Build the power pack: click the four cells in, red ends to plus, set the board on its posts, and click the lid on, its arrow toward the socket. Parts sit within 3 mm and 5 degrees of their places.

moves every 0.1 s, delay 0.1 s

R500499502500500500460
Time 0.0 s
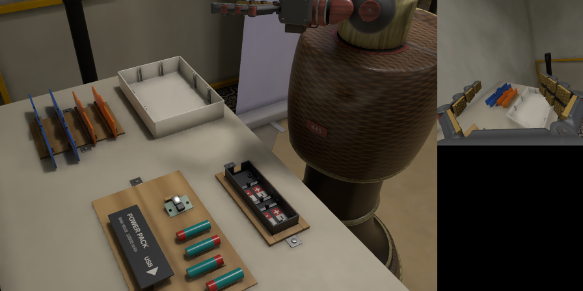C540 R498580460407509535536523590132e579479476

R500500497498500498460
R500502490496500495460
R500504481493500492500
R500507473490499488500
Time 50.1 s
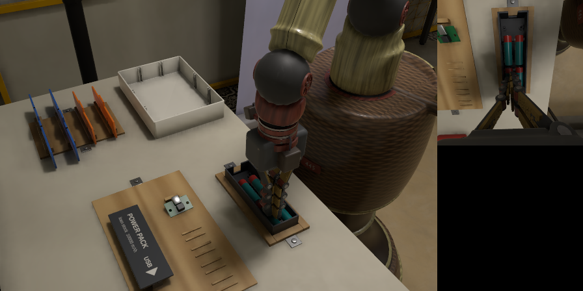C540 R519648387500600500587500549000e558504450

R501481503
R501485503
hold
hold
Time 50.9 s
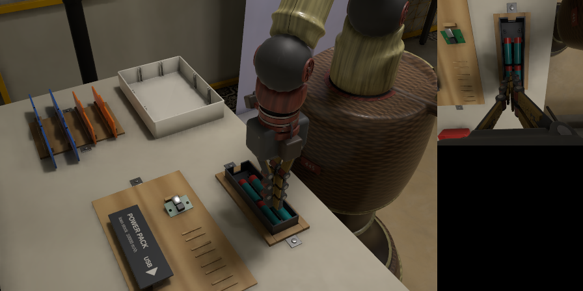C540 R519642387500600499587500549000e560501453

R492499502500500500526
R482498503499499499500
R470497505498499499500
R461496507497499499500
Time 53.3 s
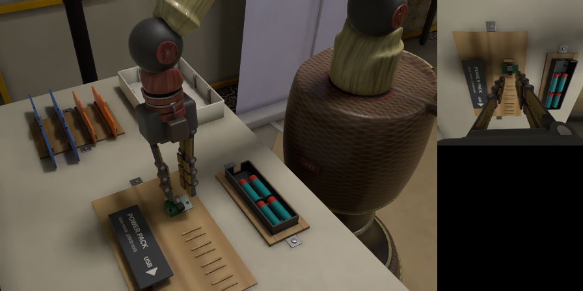C540 R475642392505599491585501552026e537510452

R501515499
R501512500
R501507501499500501500
R501503501
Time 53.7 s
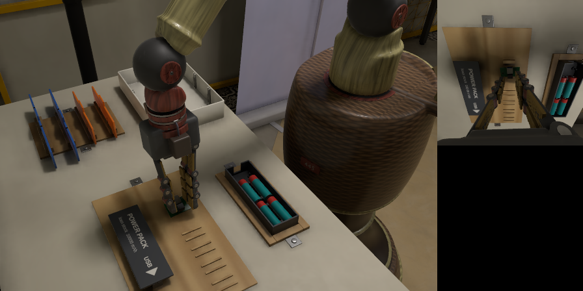C540 R476649392504599491585501553026e535513450

hold
hold
R500499501500500500481
hold
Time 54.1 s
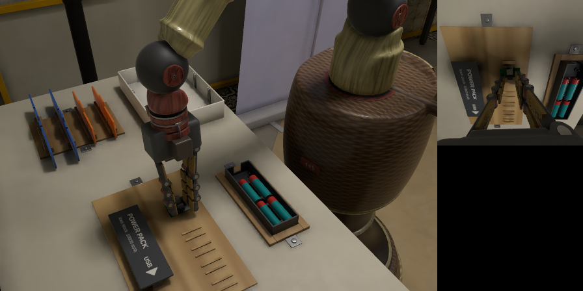C540 R476650392504599490585502553026e535513450

hold
R500498501
hold
hold
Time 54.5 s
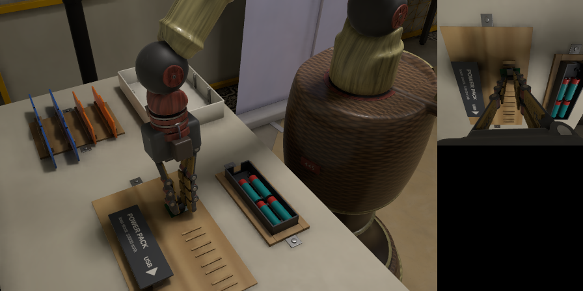C540 R476650392504599490585502553014e535513450

hold
hold
R500495501
R501487501
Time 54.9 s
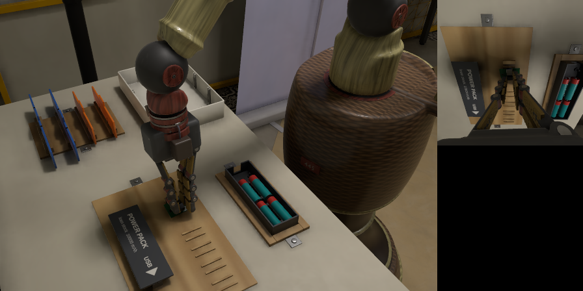C540 R476650392504599490585502553013e535512450

R504477504499500499500
R513470510497500498500
R523472518494501496500
R534483526491502494500
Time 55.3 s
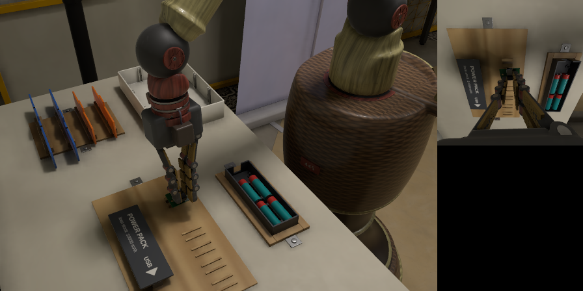C540 R479640394506599487585502552013e542505457

R539494529489502493500
R540499530489501492500
R538499528490501492500
R534499525492501493500
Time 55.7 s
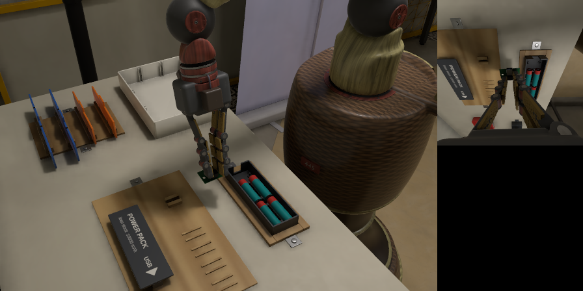C540 R498637408516594470587502550013e552500470

R527499520494501495500
R518499513495500497500
R511499508497500498500
hold
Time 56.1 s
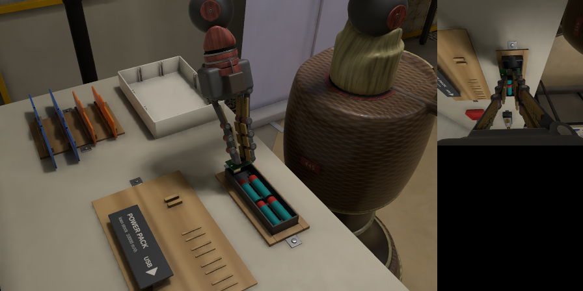C540 R506637414520591463587501549013e556499475

hold
hold
hold
hold
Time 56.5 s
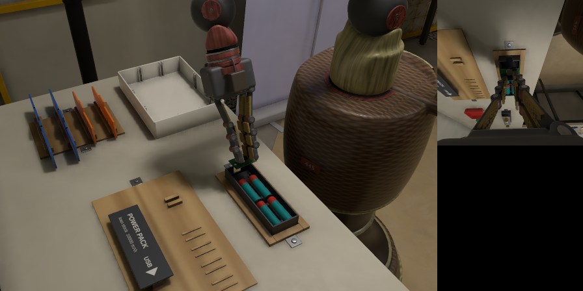C540 R506637415520590463587500549013e556499475

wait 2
R500506502
R500513502500501500500
R500514502
R500511501
